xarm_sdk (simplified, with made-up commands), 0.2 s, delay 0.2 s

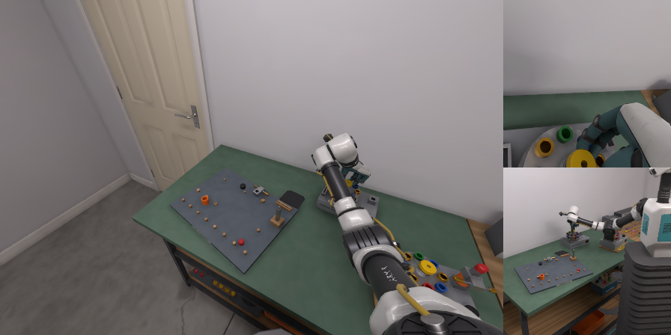R 463 -611 992, 1 0 -100, -11 -99 0, 26, tips 16 26 124, 24 67 125, 6 67 125, -10 42 56, -22 41 51. Base. Head -22 38. Camera 76 -37 1524, 72 -29 -62, -38 -93 0
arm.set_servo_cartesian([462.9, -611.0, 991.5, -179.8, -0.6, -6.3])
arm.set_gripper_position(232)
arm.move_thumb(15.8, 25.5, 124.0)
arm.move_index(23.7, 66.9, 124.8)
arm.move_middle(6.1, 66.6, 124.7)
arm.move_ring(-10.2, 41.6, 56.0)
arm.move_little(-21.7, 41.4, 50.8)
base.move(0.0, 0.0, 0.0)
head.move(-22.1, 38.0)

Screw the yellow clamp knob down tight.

arm.set_servo_cartesian([462.9, -610.6, 992.2, -179.7, 0.4, -36.0])
arm.set_gripper_position(102)
arm.move_thumb(16.6, 32.0, 122.5)
arm.move_index(23.2, 63.8, 124.3)
arm.move_middle(6.2, 63.7, 123.8)
arm.move_ring(-10.3, 42.7, 56.0)
arm.move_little(-21.0, 40.6, 51.1)
base.move(0.1, -0.1, 0.0)
